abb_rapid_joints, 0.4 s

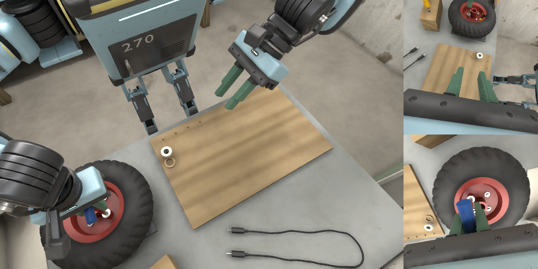R joints 115 59 -82 109 92 -97 51, 474 -303 138, 0 0 -100, 0 -100 0, 17. L joints 114 43 -73 118 108 -63 -16, 426 38 233, 0 -67 -74, -100 0 0, 30. Torso joints 420. Base. Camera 675 -144 620, -44 21 -87, 48 87 -3
T_ROB_R: MoveAbsJ [115.0,58.6,-82.1,109.4,92.5,-97.3,50.7], vmax, fine, tool0;
T_ROB_R: g_MoveTo 17.0;
T_ROB_L: MoveAbsJ [114.1,43.1,-73.4,117.8,107.6,-63.3,-15.5], vmax, fine, tool0;
T_ROB_L: g_MoveTo 29.9;
Set_torso [420.1];
Set_base [0.0,0.0,0.0];

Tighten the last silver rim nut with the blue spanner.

T_ROB_R: MoveAbsJ [115.2,58.7,-82.4,109.3,92.8,-97.2,104.3], vmax, fine, tool0;
T_ROB_R: g_MoveTo 0.0;
T_ROB_L: MoveAbsJ [114.2,43.1,-73.3,117.8,107.7,-63.3,-15.5], vmax, fine, tool0;
